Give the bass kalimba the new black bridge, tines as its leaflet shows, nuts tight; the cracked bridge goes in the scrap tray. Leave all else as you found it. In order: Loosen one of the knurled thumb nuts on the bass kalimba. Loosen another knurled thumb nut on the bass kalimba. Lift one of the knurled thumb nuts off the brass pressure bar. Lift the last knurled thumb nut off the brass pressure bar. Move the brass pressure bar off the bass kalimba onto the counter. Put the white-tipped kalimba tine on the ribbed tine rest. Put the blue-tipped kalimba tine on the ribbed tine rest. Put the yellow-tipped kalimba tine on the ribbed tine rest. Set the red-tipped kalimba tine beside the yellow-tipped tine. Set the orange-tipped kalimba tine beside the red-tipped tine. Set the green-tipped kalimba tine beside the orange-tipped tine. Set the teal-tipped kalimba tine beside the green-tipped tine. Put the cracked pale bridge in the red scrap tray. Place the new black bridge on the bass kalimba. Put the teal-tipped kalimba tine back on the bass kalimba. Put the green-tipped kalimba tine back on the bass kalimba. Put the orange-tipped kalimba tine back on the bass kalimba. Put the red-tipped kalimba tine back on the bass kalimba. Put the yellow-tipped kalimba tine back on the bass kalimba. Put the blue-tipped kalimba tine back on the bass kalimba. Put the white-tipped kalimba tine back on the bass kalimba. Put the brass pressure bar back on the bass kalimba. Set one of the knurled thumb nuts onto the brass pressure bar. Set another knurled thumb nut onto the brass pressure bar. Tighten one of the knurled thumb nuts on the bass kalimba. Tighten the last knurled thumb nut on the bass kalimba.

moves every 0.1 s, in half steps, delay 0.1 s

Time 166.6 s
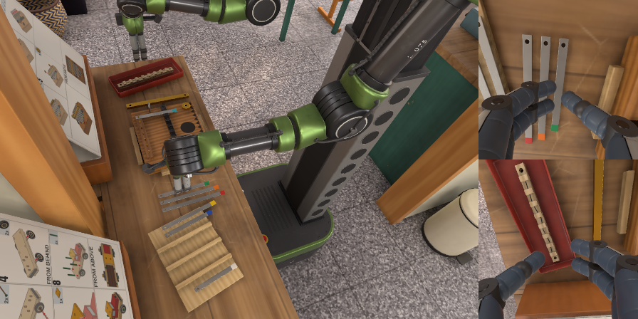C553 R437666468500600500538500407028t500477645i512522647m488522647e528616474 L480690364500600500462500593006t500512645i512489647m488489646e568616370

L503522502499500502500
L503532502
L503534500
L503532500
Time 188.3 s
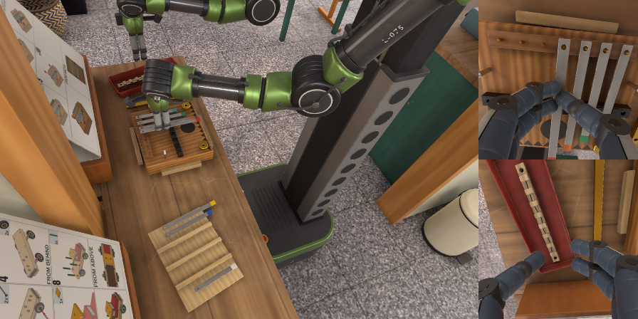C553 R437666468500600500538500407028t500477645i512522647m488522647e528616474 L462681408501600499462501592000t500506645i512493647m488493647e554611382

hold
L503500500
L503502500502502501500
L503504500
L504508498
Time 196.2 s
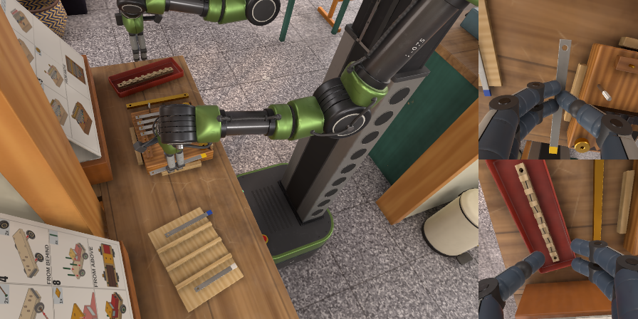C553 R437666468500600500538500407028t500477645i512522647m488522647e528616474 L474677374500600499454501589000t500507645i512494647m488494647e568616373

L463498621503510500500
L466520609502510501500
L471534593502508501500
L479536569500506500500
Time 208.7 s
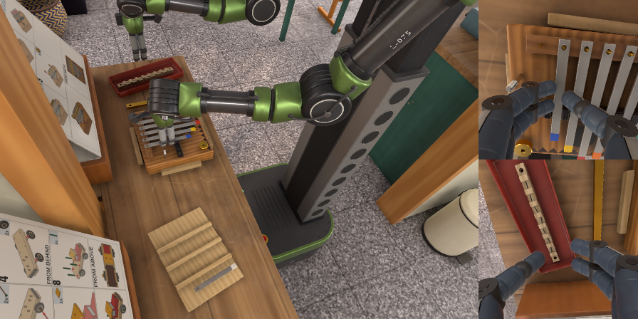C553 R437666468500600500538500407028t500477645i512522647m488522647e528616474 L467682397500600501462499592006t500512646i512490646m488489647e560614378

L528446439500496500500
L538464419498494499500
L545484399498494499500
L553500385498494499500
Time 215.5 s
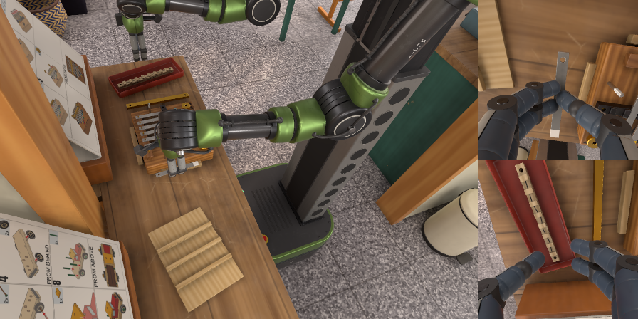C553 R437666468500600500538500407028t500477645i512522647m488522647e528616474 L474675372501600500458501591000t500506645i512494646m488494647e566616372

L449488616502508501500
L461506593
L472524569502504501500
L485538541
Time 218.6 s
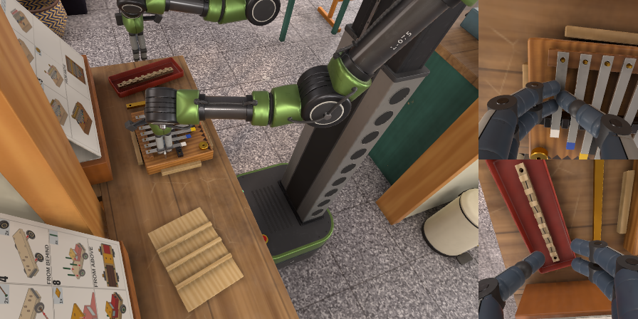C553 R437666468500600500538500407028t500477645i512522647m488522647e528616474 L466684391500600500463500593000t500506645i512494646m488494647e558613377

hold
R509510492 Lt500492496i500506497m500506497
R517524483 L503496500t500497498i500502498m500502498
R530544470 L503484500t500503500i500498500m500498500
R541560458 L503468500t500505500i500496500m500496500
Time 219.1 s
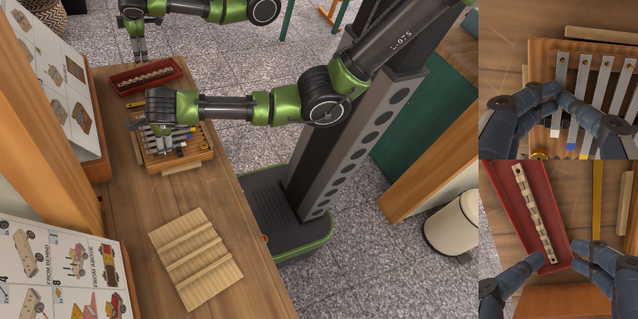C553 R438668466500600500538500407028t500477645i512522647m488522647e528616473 L466684391500600500463500593000t500507645i512493646m488493646e558613377

R552576446 L504448498t500506501i500495501m500495501
R557586440 L506438495t500503501i500497501m500497501
R554586440 L516446485m500499500
R550578445 L529460471
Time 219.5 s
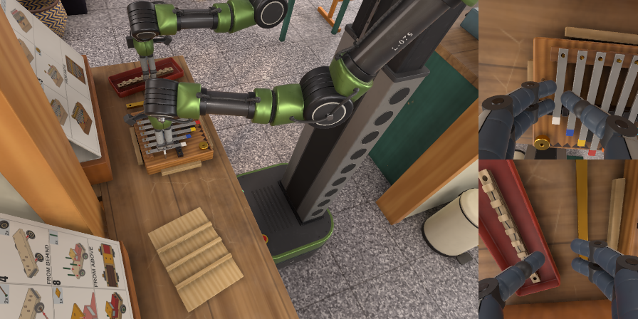C553 R447681457500600500538500407028t500477645i512522647m488522647e534618473 L467676390500600500463500593005t500512646i512489647m488489647e560614376

R541562458 L550478452500500500500
R531544468 L566488434
R520524483 L579490419
R512512491 L587488413
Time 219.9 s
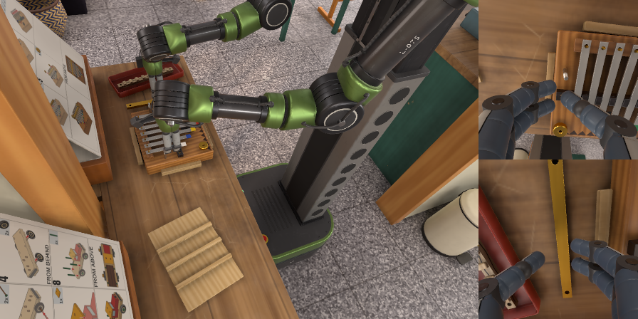C553 R452690451500600500538500407028t500477645i512522647m488522647e535618472 L475673381500600500463500593005t500511646i512489647m488490647e568616375

L585486416
R503500500 L576486424
L558488441
L544490458
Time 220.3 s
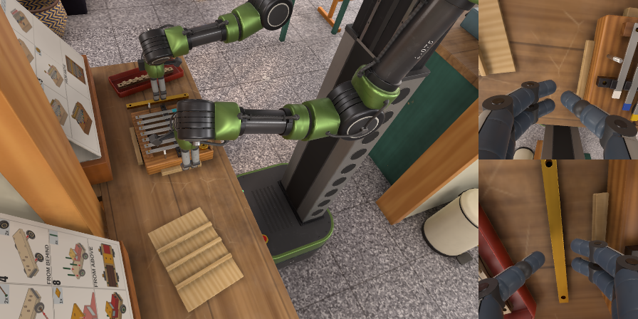C553 R453690451500600500538500407028t500477645i512522647m488522647e536618472 L487671369499600500462500593005t500511646i512489647m488490647e578619374

L528494476
hold
hold
hold
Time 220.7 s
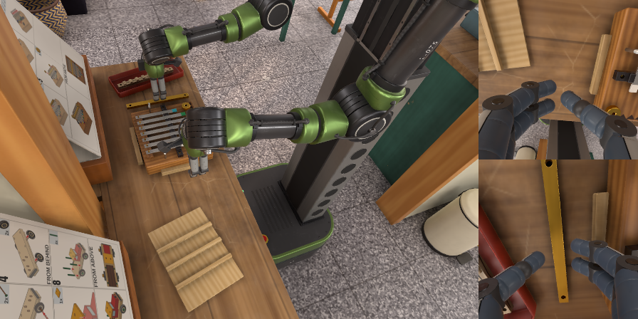C553 R452690451500600500538500407028t500477645i512522647m488522647e536618472 L490670366500600500463500593005t500511646i512489647m488490647e580619374

hold
R502510501
R502522501
R502532501
R502534501
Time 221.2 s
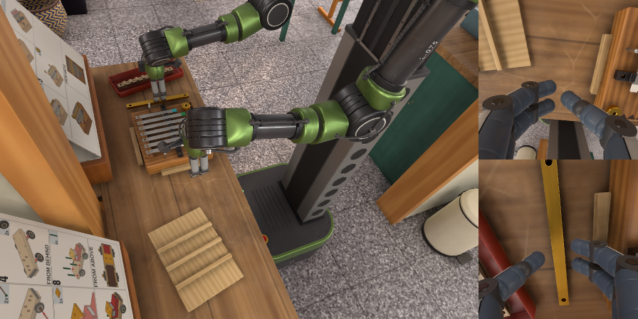C553 R452693451500600500538500407028t500477645i512522647m488522647e535618472 L490670366500600500463500593005t500511646i512489647m488490647e580619374

R502532501
R502528501
R502520501
hold
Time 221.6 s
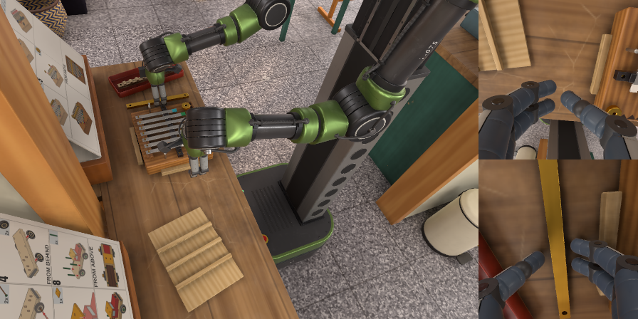C553 R452698451500600500538500407028t500477645i512522647m488522647e534618471 L490670366500600500463500593005t500511646i512489647m488490647e580619374

hold
Rt500503500i500496500m500496500
Rt500504500i500495500m500495500
hold
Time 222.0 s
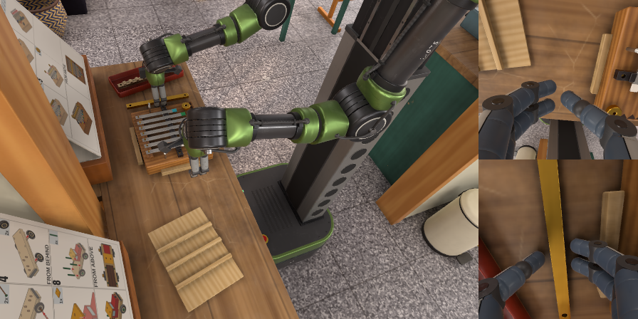C553 R452698451500600500538500407024t500478645i512520647m488519647e534617471 L491670365500600500463500593005t500511646i512489647m488490647e580619374

Rt500504500i500495500m500495500
Rt500504500i500495500m500495500
Rt500504500i500495500m500495500
Rt500504500i500495500m500495500
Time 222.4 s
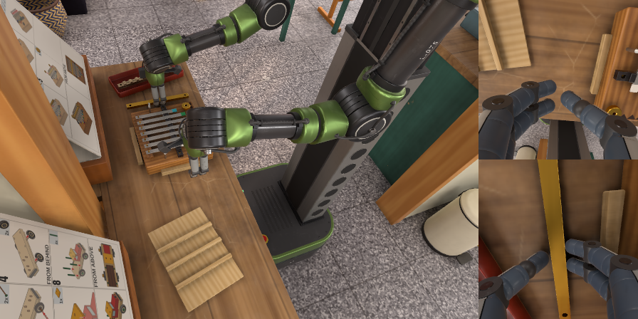C553 R452698451500600500538500407015t500483645i512515647m488515647e533617471 L490670365500600500463500593005t500511646i512489647m488490647e580619374

Rt500504500i500495500m500501500
Rt500502499i500498499m500498499
Rt500509496i500493497m500492497
Rt500516492i500487494m500486494
Rt500517492i500485494m500485494
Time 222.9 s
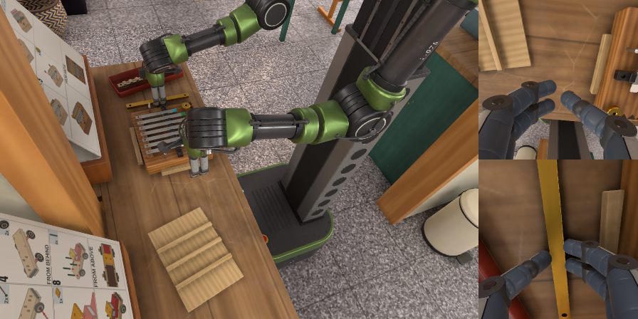C553 R452698451500600500538500407012t500485645i512514646m488514646e533617471 L490670365500600500463500593005t500511646i512489647m488490647e580619374

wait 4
R503482502
R503460502
R502426501
R501400498
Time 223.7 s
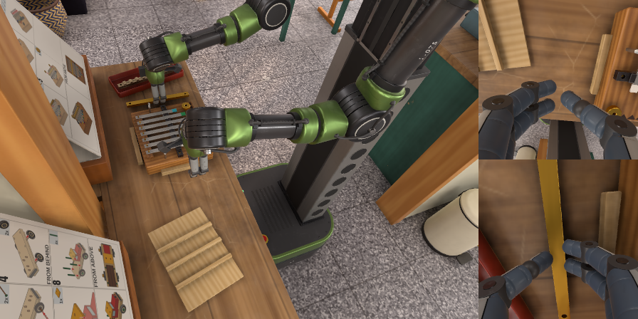C553 R452695451500600500538500407010t500486644i512513646m488513646e534618471 L490670366500600500463500593005t500511646i512489647m488490647e580619374

R504386488500496500500
R505390479500492500500
R507416473500480500500
R505444469500468500500
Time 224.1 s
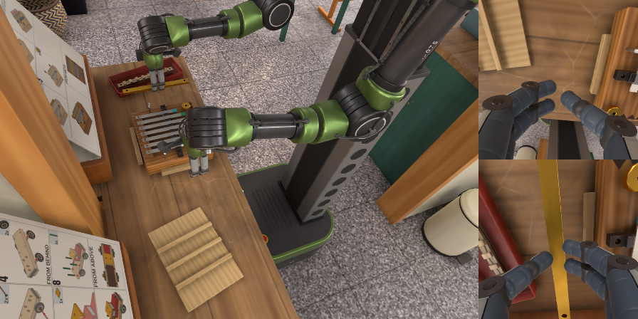C553 R453677449500600500541500409010t500486644i512513646m488513646e537618472 L490670366500600500463500593005t500511646i512489647m488490647e580619374

R508468466500458500500
R506480462500452500500
R509488457500448500500
R510492453500448500500
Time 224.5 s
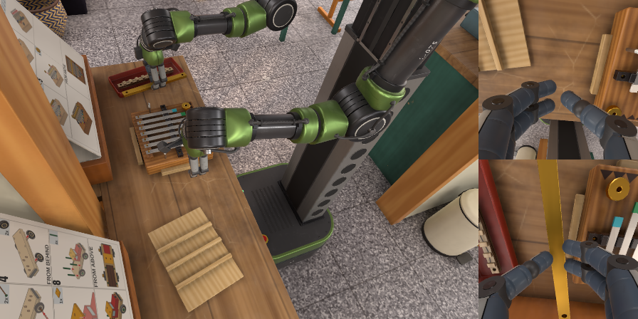C553 R453674444500600500559500419010t500486644i512513646m488513646e539619472 L490670366500600500463500593005t500511646i512489647m488490647e580619374

R510496450500446500500
R509496447500446500500
R509498447500446500500
R511498448499448502500
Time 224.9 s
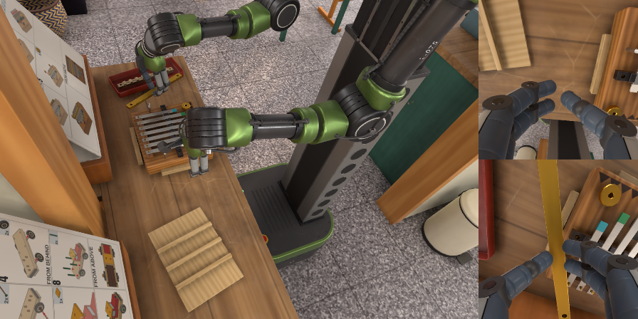C553 R455673436500600500580500440010t500486644i512513646m488513646e541619473 L490670366500600500463500593005t500511646i512489647m488490647e580619374

R511498448499448502500
R510496450499446502500
R510496450498446499500
R510496450498446499500
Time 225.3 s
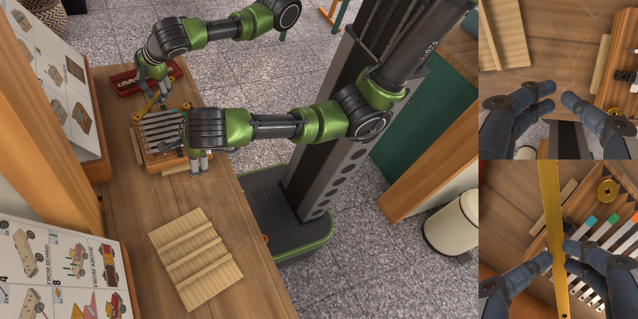C553 R456673427500600500595500469010t500486644i512513646m488513646e542619473 L490670365500600500463500593005t500511646i512489647m488490647e580619374

R509498447500448500500
R509498447499448502500
R509498447499446502500
R510496450497446500500
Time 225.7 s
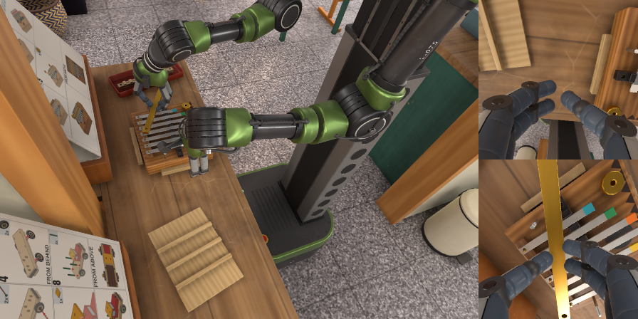C553 R457674419500600501600500493010t500486644i512513646m488513646e542619472 L490670365500600500463500593005t500511646i512489647m488490647e580619374

R510496450498446499500 L502498501
R510496450500448500500
R508498456500454500500
R507500463499460502500
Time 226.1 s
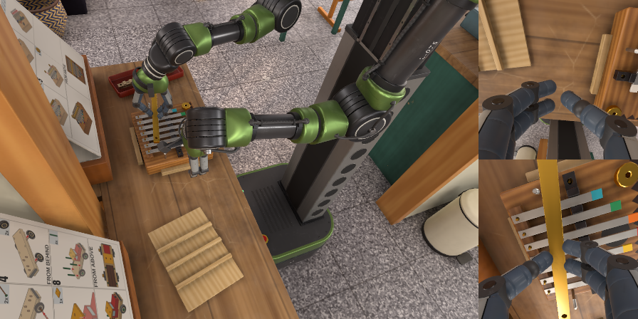C553 R458674411500600501598500522010t500486644i512513646m488513646e542619471 L490670366500600500463500593005t500511646i512489647m488490647e580619374

R506508475497472500500
R505516484497482500500
R504514491
hold
